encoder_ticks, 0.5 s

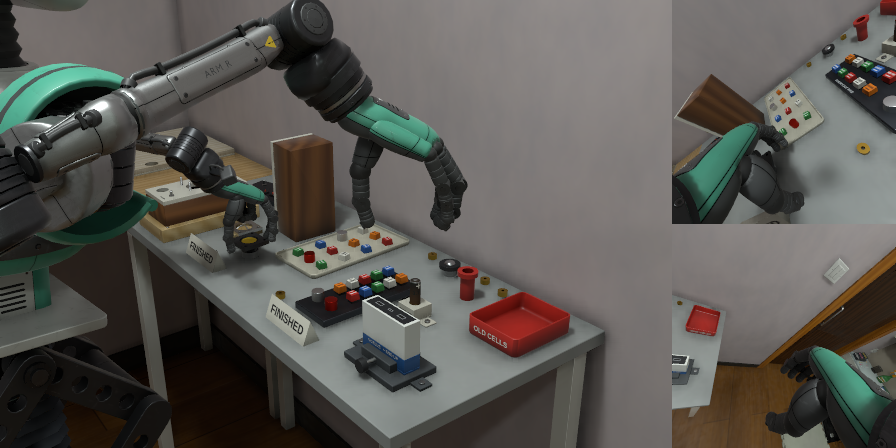R joints 84 138 -53 139 90 -75 47, 261 -479 343, 1 -1 -100, 77 -63 1, 60, tips 15 9 124, 21 84 125, 4 84 125, -12 85 122, -27 87 109. L joints 65 47 -81 119 30 -75 73, 466 90 73, -1 0 -100, -100 7 1, 70, tips 15 -5 124, 24 -89 126, 6 -90 125, -10 -40 66, -21 -39 59. Torso joints 262. Base. Camera -293 -982 645, 62 68 -39, 73 -68 -3
2999,3614,1442,3631,3073,1199,2588,60,15,9,124,21,84,125,4,84,125,-12,85,122,-27,87,109,2792,2580,1124,3404,2393,1194,2876,70,15,-5,124,24,-89,126,6,-90,125,-10,-40,66,-21,-39,59,262,0,0,2048

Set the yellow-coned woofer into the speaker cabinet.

2999,3614,1441,3631,3073,1199,2587,60,15,9,124,21,85,126,4,85,125,-12,85,122,-27,87,109,2795,2641,1149,3359,2441,1272,2801,70,15,-5,124,24,-90,126,6,-90,125,-10,-40,67,-22,-39,59,262,0,0,2048
